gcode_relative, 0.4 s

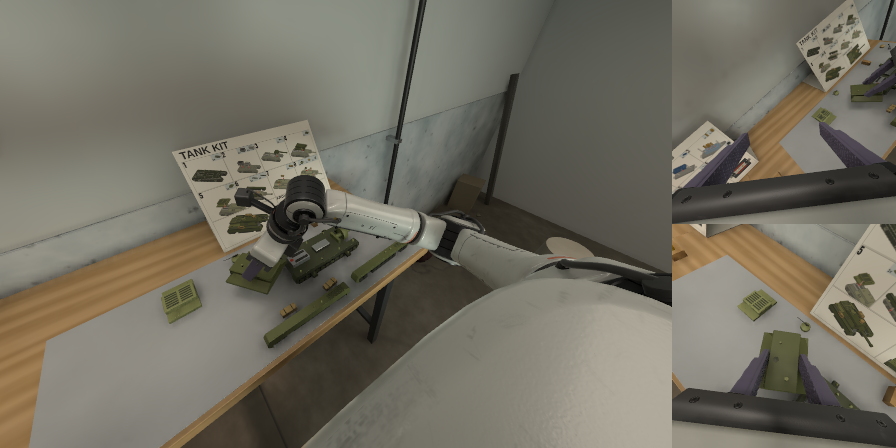R 514 -89 91, 44 34 -83, 61 -79 0, 55. L 466 295 352, 71 -23 -66, -50 -83 -25, 128. Base. Camera 138 -49 512, 61 -43 -67, -58 -81 0

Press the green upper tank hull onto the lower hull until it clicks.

T1 G91 G1 X-0.7 Y-41.7 Z13.7 A0.0 B-0.2 C-27.9 S52.1
